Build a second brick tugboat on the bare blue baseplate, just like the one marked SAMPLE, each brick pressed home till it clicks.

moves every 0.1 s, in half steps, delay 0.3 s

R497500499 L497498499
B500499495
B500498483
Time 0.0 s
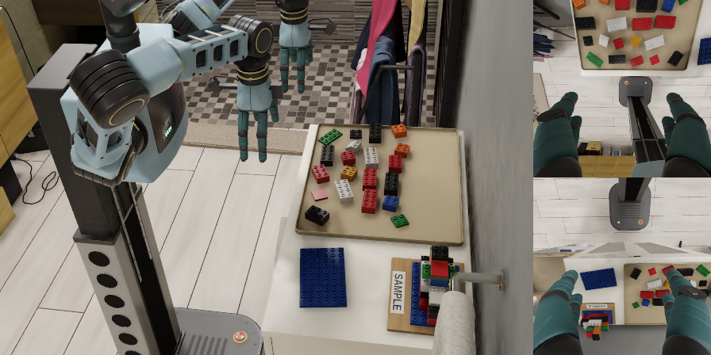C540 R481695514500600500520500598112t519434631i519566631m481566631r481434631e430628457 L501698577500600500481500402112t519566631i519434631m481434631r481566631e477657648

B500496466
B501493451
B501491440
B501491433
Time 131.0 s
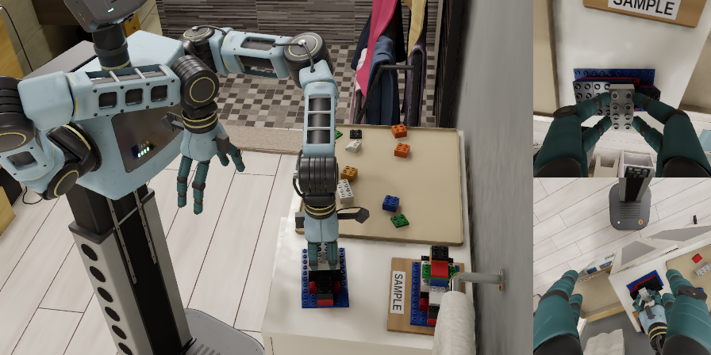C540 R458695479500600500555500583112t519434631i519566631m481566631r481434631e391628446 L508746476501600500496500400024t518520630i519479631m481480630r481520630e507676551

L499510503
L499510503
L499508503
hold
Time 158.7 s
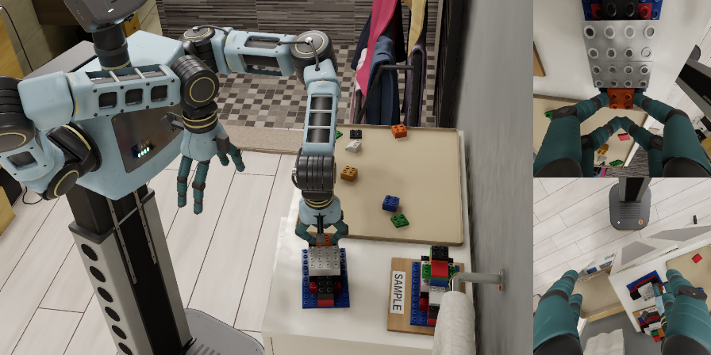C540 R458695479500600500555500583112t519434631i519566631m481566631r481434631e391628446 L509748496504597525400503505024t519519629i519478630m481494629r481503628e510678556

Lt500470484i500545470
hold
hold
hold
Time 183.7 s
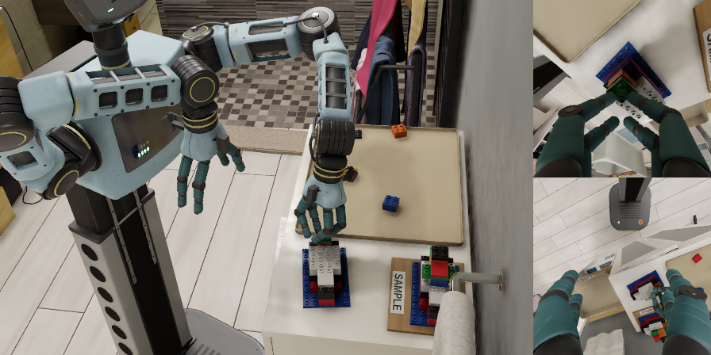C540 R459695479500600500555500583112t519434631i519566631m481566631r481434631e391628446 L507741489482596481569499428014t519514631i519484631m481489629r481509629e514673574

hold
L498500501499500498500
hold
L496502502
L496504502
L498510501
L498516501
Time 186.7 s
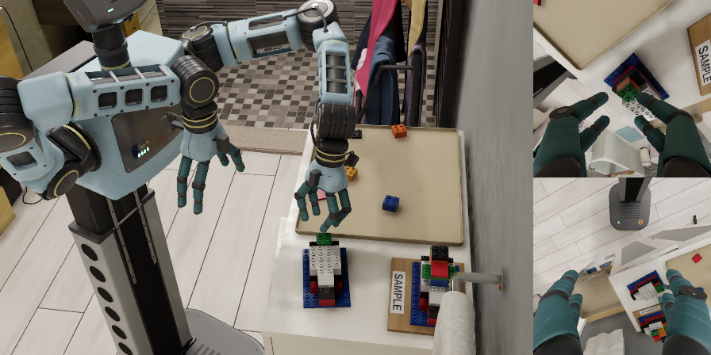C540 R458695479500600500555500583112t519434631i519566631m481566631r481434631e391628446 L509737495483596480571498429036t519526631i519474631m481475631r481526631e514672584

L537502637503486501500
L538506634503484501500
L536514635503484501500
L535522628503486501500
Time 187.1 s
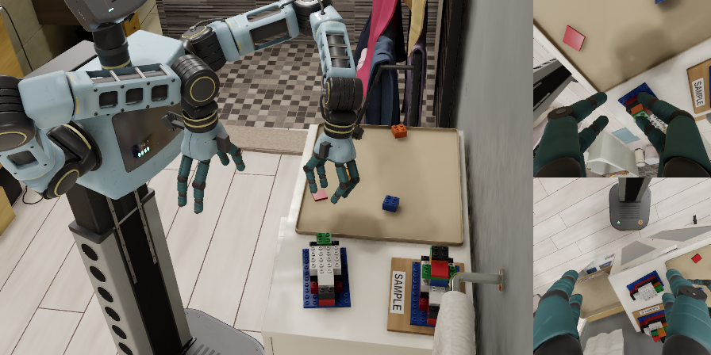C540 R459695479500600500555500583112t519434631i519566631m481566631r481434631e391628446 L515735517484596479575498434039t519527631i519472631m481473631r481528631e511673604

L532532621503488501500
L529544605503490501500
L523554586503490501500
L516560563
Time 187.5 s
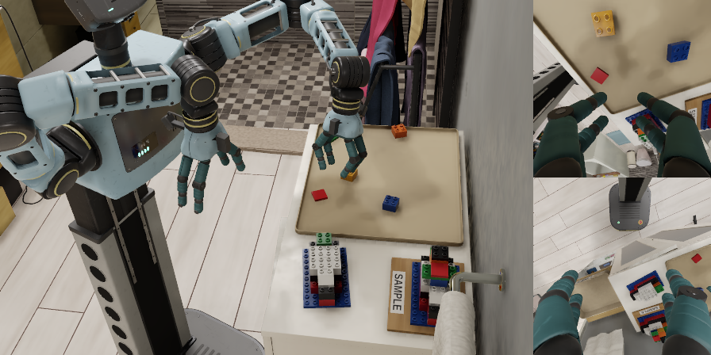C540 R459695479500600500555500583112t519434631i519566631m481566631r481434631e391628446 L521737539485596477581498441039t519527631i519472631m481473631r481528631e503678623

L508560540502494499500
L503552523502496499500
L499538509
L499524503
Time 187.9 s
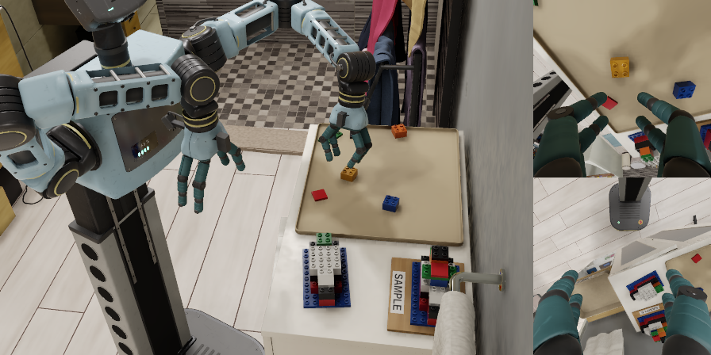C540 R459695480500600500555500583112t519434631i519566631m481566631r481434631e391628446 L526744554486596477584499445039t519527631i519472631m481473631r481528631e495683632

hold
hold
hold
hold
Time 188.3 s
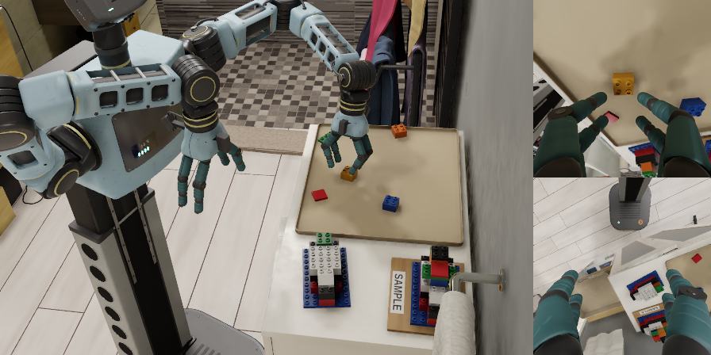C540 R459695479500600500555500583112t519434631i519566631m481566631r481434631e391628446 L527751556486596477585500447039t519527631i519472631m481473631r481528631e494684633

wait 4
L495498498
hold
hold
L497498499
hold
hold
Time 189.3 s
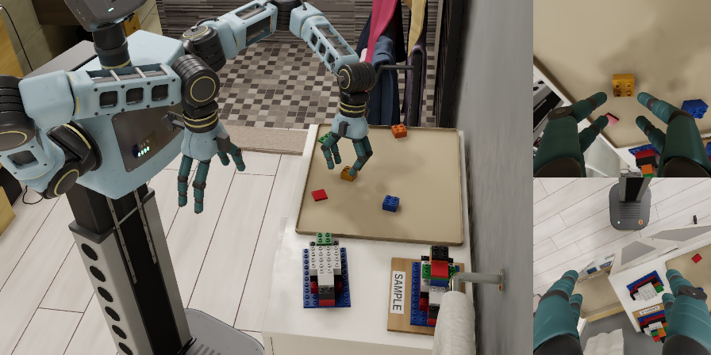C540 R459695479500600500555500583112t519434631i519566631m481566631r481434631e391628446 L527752556486596478585500447039t519527631i519472631m481473631r481528631e495684633

L499508498502496499500
L501518497502492499500
L501526497502492499500
L499530498500494500500
L500524500
L498514501t500495500i500505500m500505500r500494500
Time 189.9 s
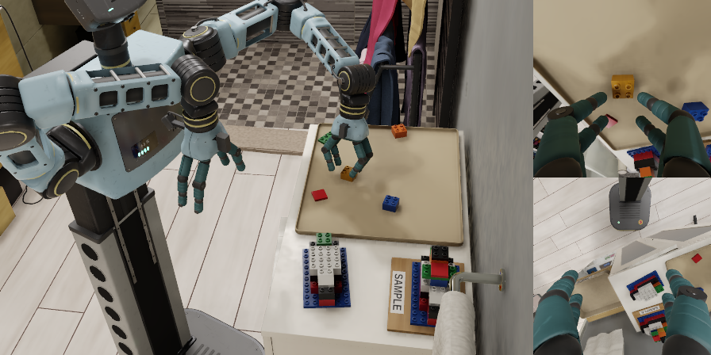C540 R459695479500600500555500583112t519434631i519566631m481566631r481434631e391628446 L527754556487597478586500449039t519527631i519472631m481473631r481528631e495684632

L497506499
L496504500t500495500i500505500m500505500r500494500
Lt500495500i500505500m500505500r500494500
Lt500499500i500501500m500505500r500494500
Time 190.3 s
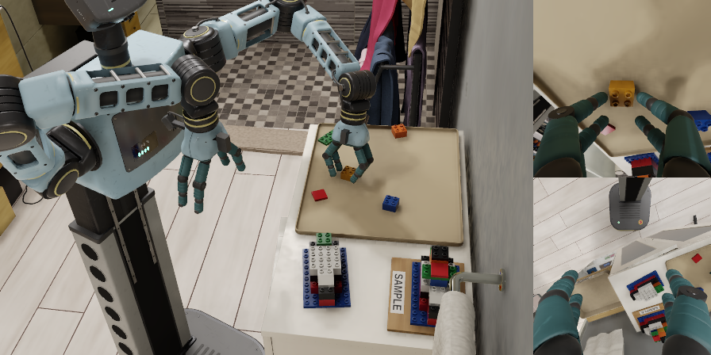C540 R459695479500600500555500583112t519434631i519566631m481566631r481434631e391628446 L527758556487597477587500450034t519525631i519475631m481475631r481525631e496685631

Lm500505500r500494500
Li500499500m500505500r500494500
Lm500505500r500494500
Lm500505500r500494500
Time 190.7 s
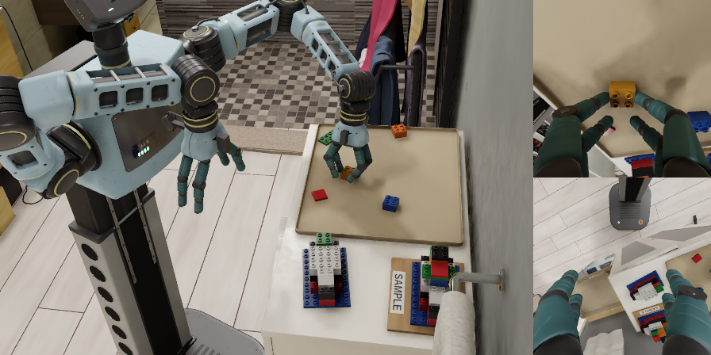C540 R459695479500600500555500583112t519434631i519566631m481566631r481434631e391628446 L527758556487597477587500450029t519522632i519477631m481481631r481518631e496685631

Lm500505500
Lt500498500i500502500m500501500r500499500
Lt500486495i500521492m500518491r500482490
Lt500474488i500538480m500533478r500466476
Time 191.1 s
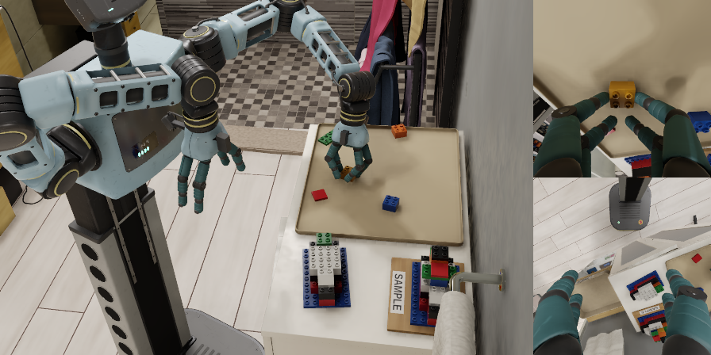C540 R459695479500600500555500583112t519434631i519566631m481566631r481434631e391628446 L527758556487597477587500450030t519523631i519476631m481486631r481511631e496685631

Lt500467481i500547468m500539467r500461465
Lt500469483m500536470r500465469
Li500547468r500465469
hold
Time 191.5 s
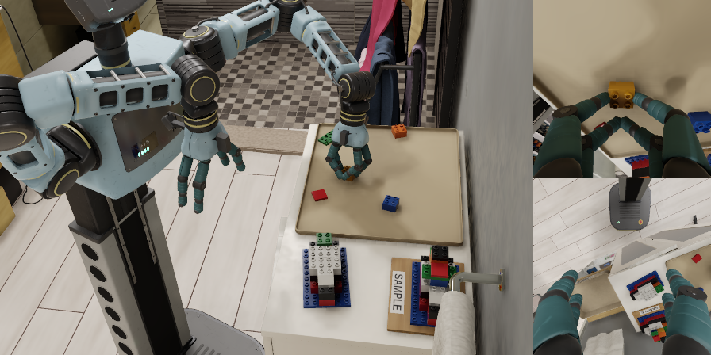C540 R459695479500600500555500583112t519434631i519566631m481566631r481434631e391628446 L527758556487597477587500450025t519520630i519478631m481494628r481504628e496685631

L497492499
L497484499
L497466499
L497444497500498500500
L495426489500494500500
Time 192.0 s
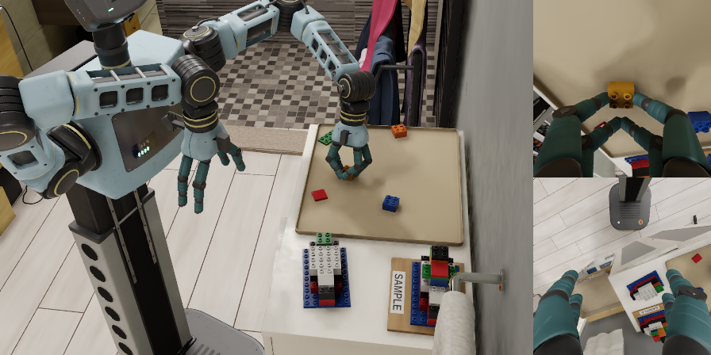C540 R459695479500600500555500583112t519434631i519566631m481566631r481434631e391628446 L527758556487597477587500450024t519519630i519478631m481494628r481503628e496685631

L492416475500492500500
Re503500501 L487416453500490500500e519476479
L481422430500486500500
L475434406500484500500
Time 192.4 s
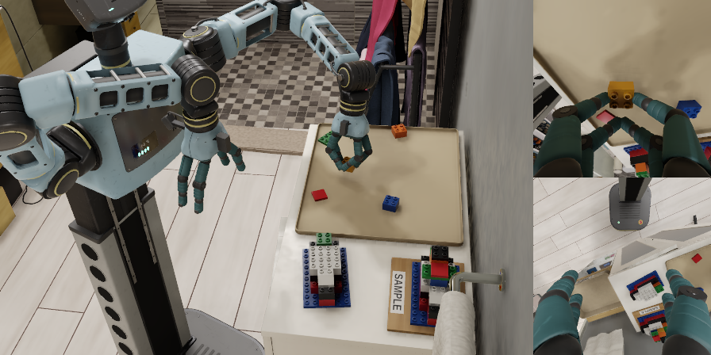C540 R459695480500600500555500583112t519434631i519566631m481566631r481434631e391628446 L527749555488597477588500452024t519519630i519478631m481494628r481503628e495684632

L469450387500480500500
L466464375500478500500
L463474368500474500500
L462484366500472500500e551460389
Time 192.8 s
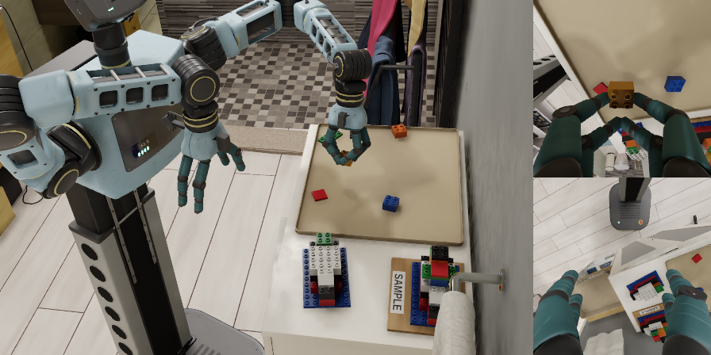C540 R459695480500600500555500583112t519434631i519566631m481566631r481434631e391628446 L525738544490597477591500459024t519519630i519478631m481494628r481503628e499680628

L462490364498472501500e543462382
L462496364498472501500
L463498363498474501500
L463500363498476501500
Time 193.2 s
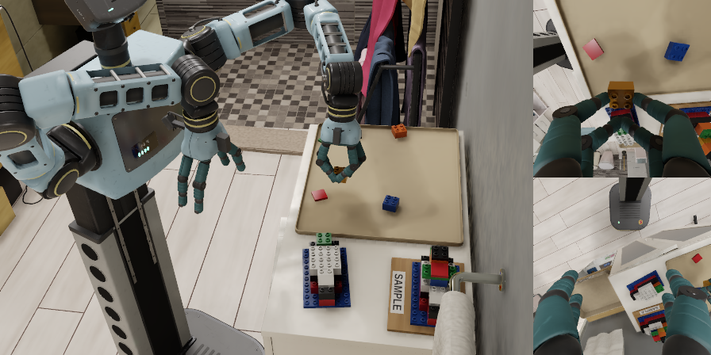C540 R459695479500600500555500583112t519434631i519566631m481566631r481434631e391628446 L520734523493597476596500472024t519519630i519478631m481494628r481503628e508674613

L465502367497478499500
L465506376497482499500
L467510388497484499500i500547467
L473516407497488499500
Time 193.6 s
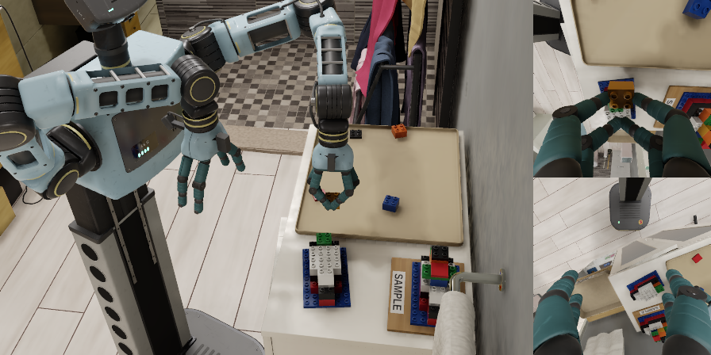C540 R459695479500600500555500583112t519434631i519566631m481566631r481434631e391628446 L515733501496597476599501486024t519519630i519478631m481494628r481503628e513669593

L480524428497490499500
L486526452
L493526475
L496518491
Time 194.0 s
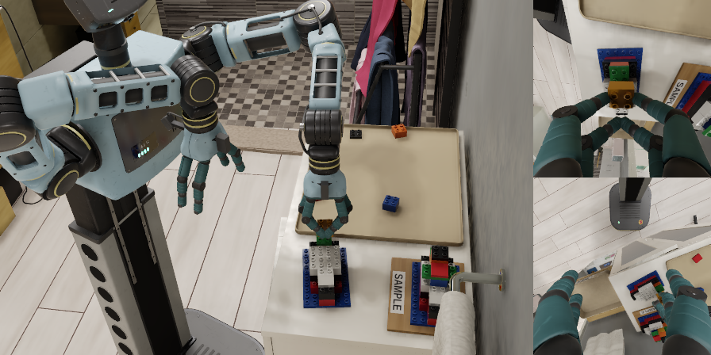C540 R459695479500600500555500583112t519434631i519566631m481566631r481434631e391628446 L510735483498597475600500494024t519519630i519478631m481494628r481503628e513668574

L499512498
L498504501
hold
hold
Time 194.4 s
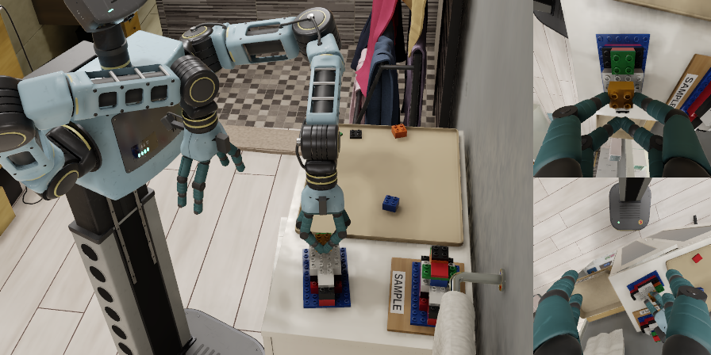C540 R459695479500600500555500583112t519434631i519566631m481566631r481434631e390628446 L509739479499597475600500496024t519519630i519478631m481494628r481503628e512670568

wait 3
L500500504
hold
Lt500470485i500547466
L499498503
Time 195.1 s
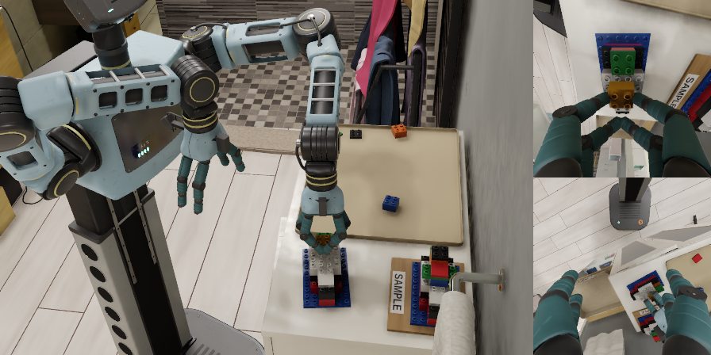C540 R459695479500600500555500583112t519434631i519566631m481566631r481434631e391628446 L509739478499597474600500496024t519519630i519478631m481494628r481503628e512671568

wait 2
L501500502502500504500
L502504504501500506500
L502508504
L500512504
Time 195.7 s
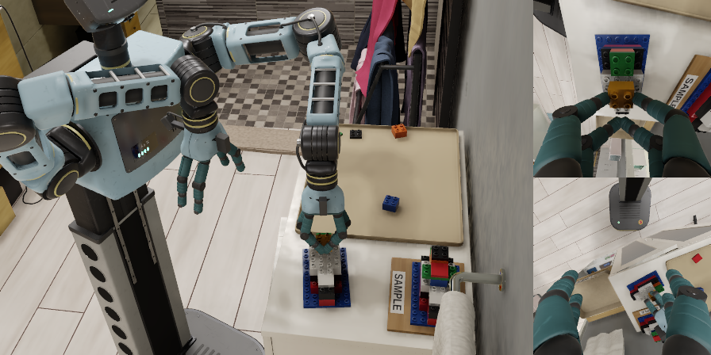C540 R459695479500600500555500583112t519434631i519566631m481566631r481434631e391628446 L509739479499597474600500496024t519519630i519478631m481494628r481503628e512671568

L500512504
L498508505
hold
hold
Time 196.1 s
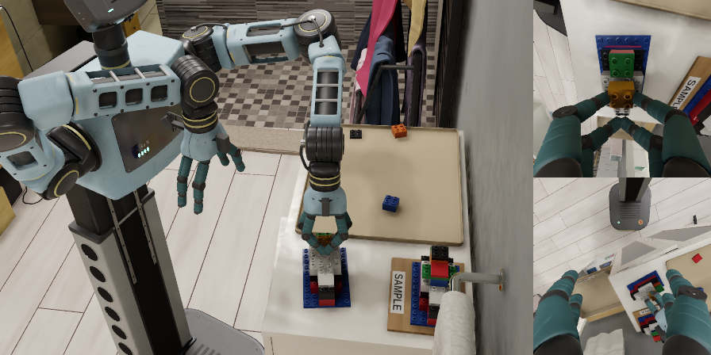C540 R459695479500600500555500583112t519434631i519566631m481566631r481434631e391628446 L510740479496597475600503496024t519519630i519478631m481494628r481503628e513672568

L499500503
hold
hold
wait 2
L498500501
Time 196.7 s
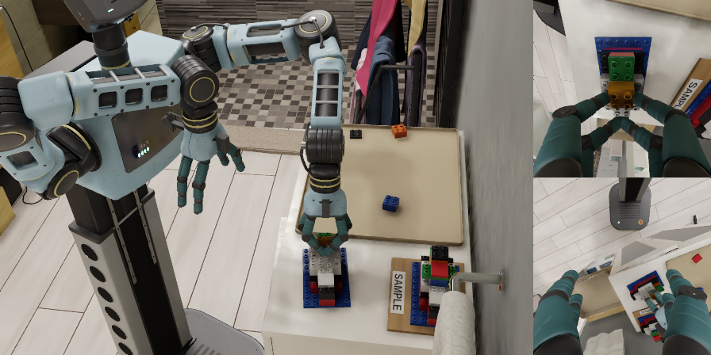C540 R459695479500600500555500583112t519434631i519566631m481566631r481434631e391628446 L510742480496597475600503496024t519519630i519478631m481494628r481503628e513672568

L497502499497502499500
L497504499
L498506501
L498510501
L498514501e498498496
L498520501e499506494
L497526499e499508494
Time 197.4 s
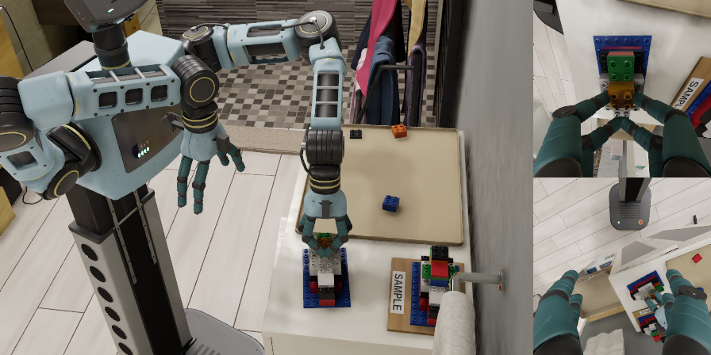C540 R459695479500600500555500583112t519434631i519566631m481566631r481434631e391628446 L510742479496596474600503495024t519519630i519478631m481494628r481503628e513673569

L497526499
Lt499469483i500546469
hold
hold
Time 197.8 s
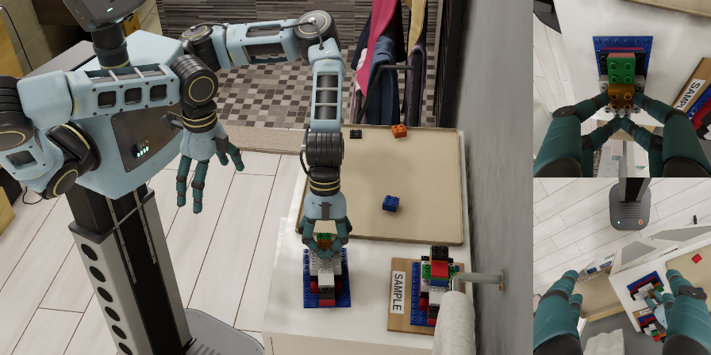C540 R458695479500600500555500583112t519434631i519566631m481566631r481434631e391628446 L510744479497596474600502495024t519519630i519479631m481494628r481503628e513673568

L498510501t500483494i500527489m500521488r500480487
L499500503t501500500i500501500m500499500r500499500
L499498503t501502500i500498500m500498500r500502500
Lt500504500i500496500m500496500r500504500
Lt500508501i500493500m500487501r500514501
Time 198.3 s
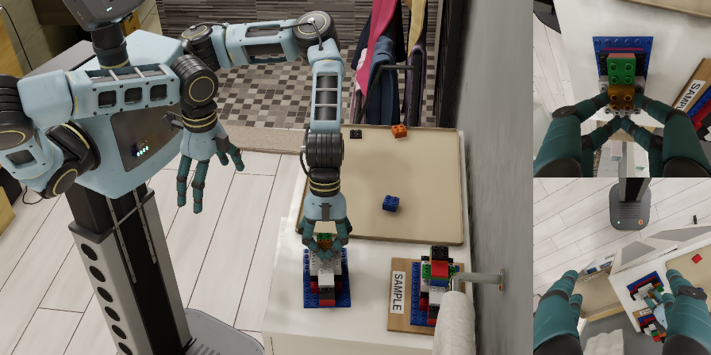C540 R458695480500600500555500583112t519434631i519566631m481566631r481434631e391628446 L510744479497597474600502496024t518519629i519478630m481494628r481503628e513673568

L496496502t500509501i500493500m500485502r500518502
L496486502t500503501i500496500m500487502r500516502
L498476501i500502500m500492501r500511501
L502464506500502500500m500495501r500506501
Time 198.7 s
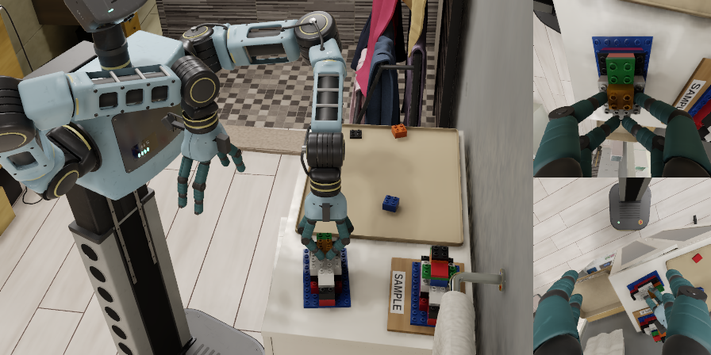C540 R459695479500600500555500583112t519434631i519566631m481566631r481434631e391628446 L510744479496597474600503495034t519524630i519473631m481488629r481509629e513673568

L508458514500504500500i500502500m500496500
L526458535500508500500r500502500
L544464557500512500500
L566476583499516498500r500501500
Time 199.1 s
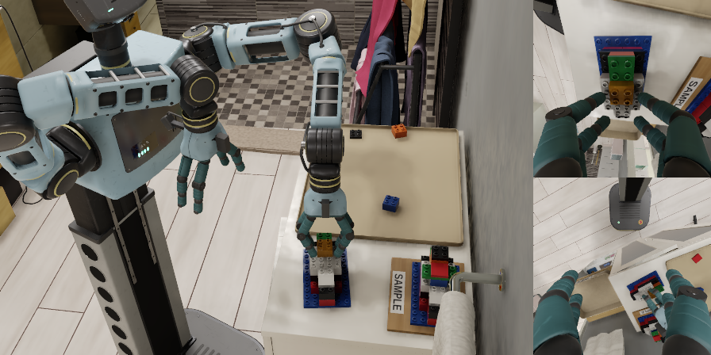C540 R458695479500600500555500583112t519434631i519566631m481566631r481434631e391628446 L510741479496596474600503495040t519527631i519472631m481475631r481525631e513672569

L580484601499520498500
L589492612501522497500
L592496615502526499500
L592504615502528499500e495516580
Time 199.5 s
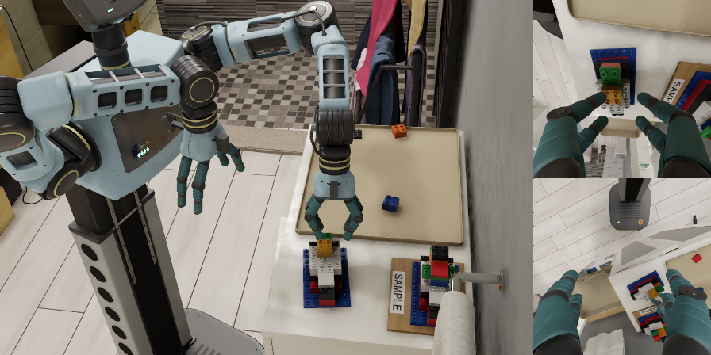C540 R458695479500600500555500583112t519434631i519566631m481566631r481434631e390628446 L516735487495596474599502489039t519527631i519472631m481472631r481527631e514670577

L592512613501528497500e493516570
L585524607501526497500
L577536598501524497500
L562550580501520497500
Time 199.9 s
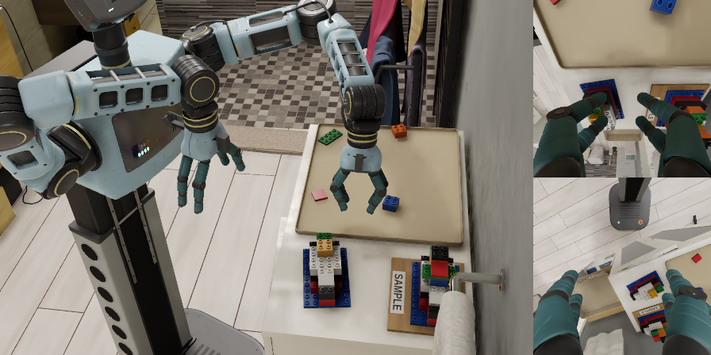C540 R459695479500600500555500583112t519434631i519566631m481566631r481434631e390628446 L531734505492596474597502476039t519527631i519472631m481472631r481527631e514673592

L549562564501518497500
L534566544501514497500
L520564526501510497500
L508552514
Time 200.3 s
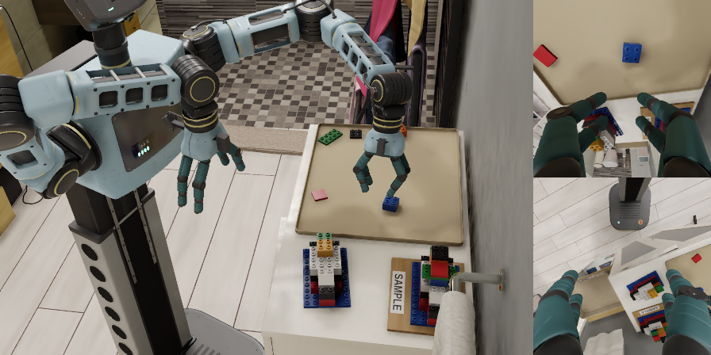C540 R459695479500600500555500583112t519434631i519566631m481566631r481434631e391627446 L544739521489596476593501463039t519527631i519472631m481472631r481527631e513677601

L501536506
L498520501
L496508502500500500500
hold
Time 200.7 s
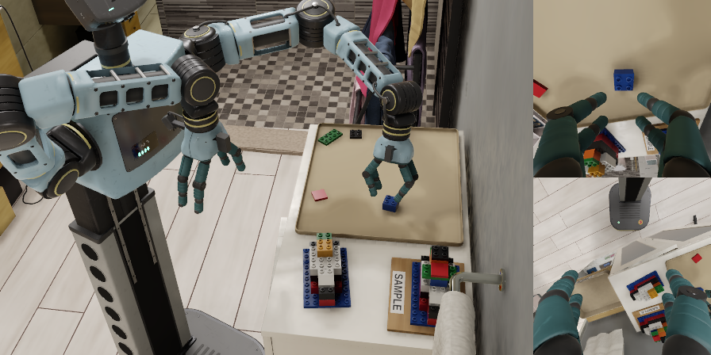C540 R459695479500600500555500583112t519434631i519566631m481566631r481434631e391627446 L548750527489597477590500457039t519527631i519472631m481472631r481527631e513681602

hold
L497498499
hold
hold
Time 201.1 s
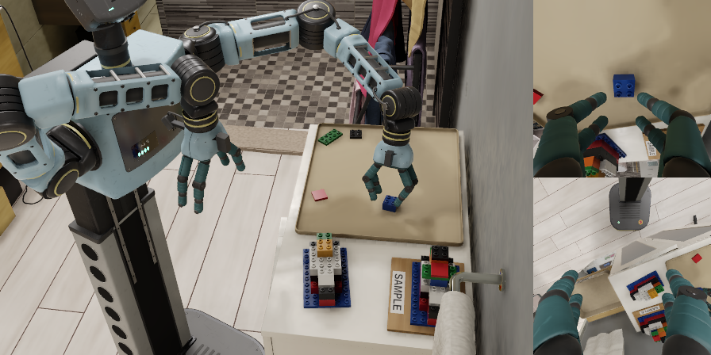C540 R459695479500600500555500583112t519434631i519566631m481566631r481434631e391627446 L548752527489597477590500456039t519527631i519472631m481472631r481527631e513682602

hold
hold
hold
L497498497
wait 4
L499508498500498500500
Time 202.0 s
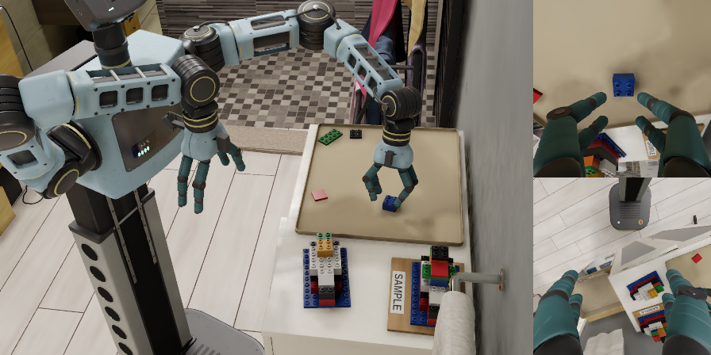C540 R459695479500600500555500583112t519434631i519566631m481566631r481434631e391627446 L548752527489597477590500457039t519527631i519472631m481472631r481527631e513682602

L501518497500496500500
L501528497
L499530498
L497524499501498497500
L498514501t500496500i500504500m500505500r500495500
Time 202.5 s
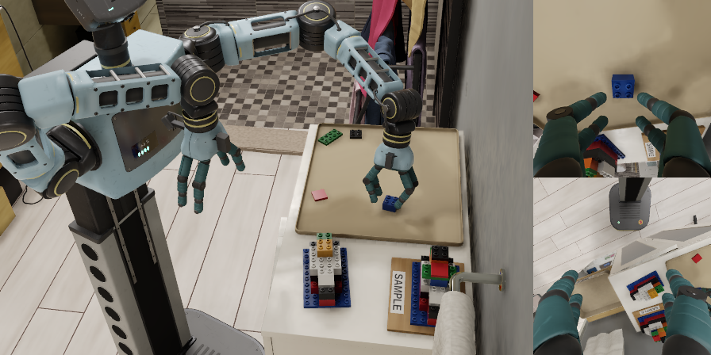C540 R459695479500600500555500583112t519434631i519566631m481566631r481434631e391627446 L549754526489597477591500458039t519527631i519472631m481472631r481527631e513682601

L498506501
L496504502t500496500i500504500r500495500
Lt500496500i500504500m500504500r500495500
Lt500496500i500504500m500504500r500495500
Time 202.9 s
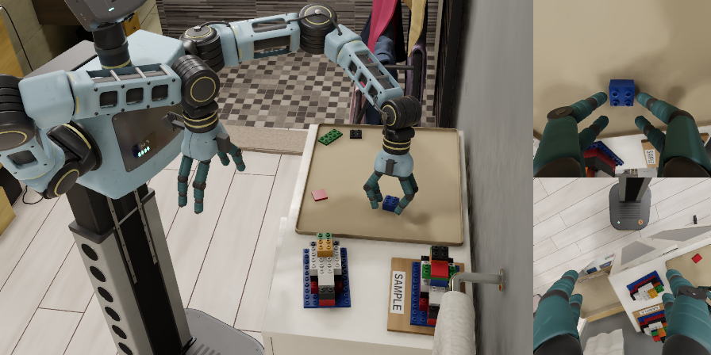C540 R459695479500600500555500583112t519434631i519566631m481566631r481434631e391627446 L549758526490597477591500459035t519525631i519474631m481474631r481525631e513684600

Lt500501500i500504500m500504500r500495500
Li500499500m500504500r500495500
Lm500504500r500495500
Lm500504500r500495500
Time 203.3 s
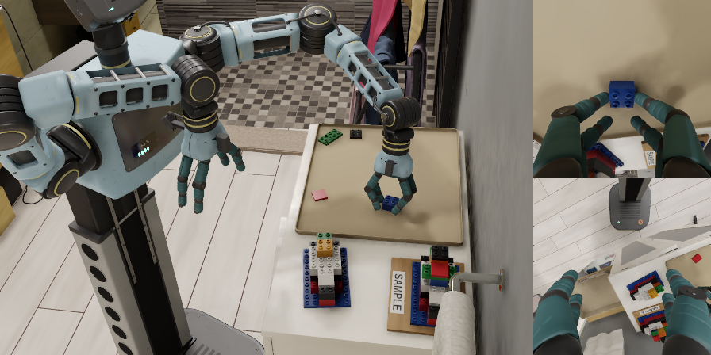C540 R459695479500600500555500583112t519434631i519566631m481566631r481434631e391627446 L549758526490597477591500459029t519522631i519477631m481479631r481519631e513684600

Lm500504500r500495500
L497498499m500504500r500495500
Lm500504500
Lm500504500
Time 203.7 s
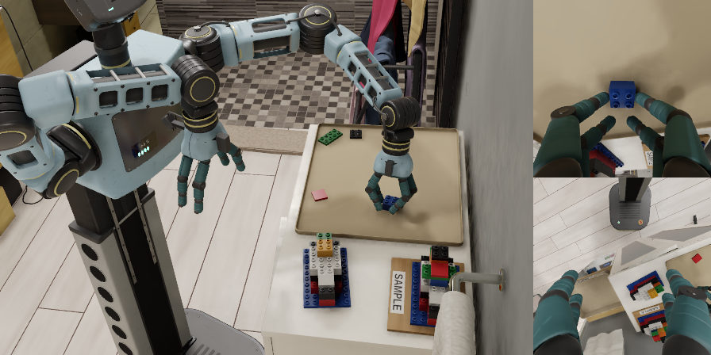C540 R459695479500600500555500583112t519434631i519566631m481566631r481434631e391627446 L549759526490597477591500459031t519524631i519476631m481484631r481514631e513684600

Lt500495499i500508498m500507498r500492497
Lt500481494i500528489m500524487r500475486
Lt500498499i500503499m500502499r500498499
Lt500487495i500521492m500518491r500484491
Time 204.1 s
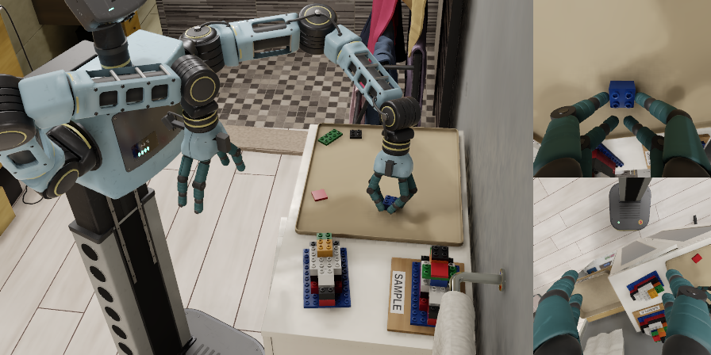C540 R459695479500600500555500583112t519434631i519566631m481566631r481434631e391627446 L549758526490597477591500459031t519523631i519476631m481489631r481509631e513684600

L498492501t500475488i500538479m500532477r500469477
L498484501t500469483i500545469m500538467r500462466
L497464499t500470484i500545470r500463467
L495440498500498500500i500545469m500538467
